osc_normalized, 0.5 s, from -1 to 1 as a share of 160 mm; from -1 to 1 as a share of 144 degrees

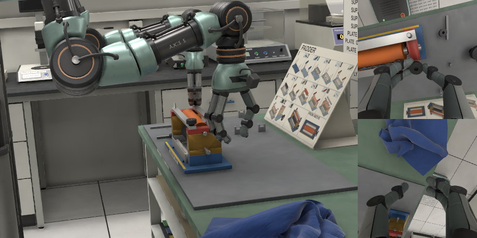R 420 -340 1016, 0 0 -100, -93 -36 0, 36, tips 0 -27 145, 12 26 147, -12 26 147. L 470 230 975, -3 0 -100, 25 97 -1, 17, tips 0 17 145, 12 -16 146, -12 -18 145. Base. Camera 84 -1488 1332, 19 96 -23, 98 -20 -5

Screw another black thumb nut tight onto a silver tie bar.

[0.000, 0.000, 0.000, 0.000, 0.000, 0.000, 0.43, 0.000, 0.000, 0.000, 0.000, 0.000, 0.000, 0.000, 0.000, 0.000, 0.018, -0.009, 0.001, -0.014, 0.003, -0.384, 0.97, 0.000, 0.000, 0.000, 0.000, 0.000, 0.000, 0.000, 0.000, 0.000, 0.000, 0.000, 0.000]
